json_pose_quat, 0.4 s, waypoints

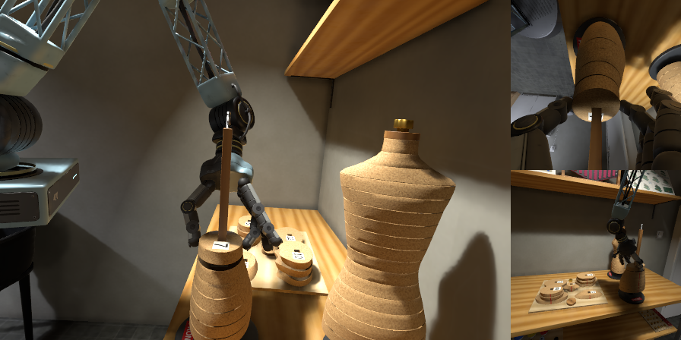R 484 -250 221, -20 -51 -83, 94 -35 -1, 78, tips 0 -52 176, 30 95 176, 0 50 178, -30 102 174. Camera 329 -734 449, 40 90 -17, 92 -40 7
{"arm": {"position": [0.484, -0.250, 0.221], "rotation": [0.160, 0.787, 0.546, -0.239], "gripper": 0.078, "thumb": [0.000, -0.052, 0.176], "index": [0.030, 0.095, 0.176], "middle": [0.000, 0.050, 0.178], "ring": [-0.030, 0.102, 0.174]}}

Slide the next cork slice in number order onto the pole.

{"arm": {"position": [0.484, -0.250, 0.211], "rotation": [0.160, 0.787, 0.547, -0.237], "gripper": 0.082, "thumb": [0.000, -0.054, 0.176], "middle": [0.000, 0.052, 0.178]}}
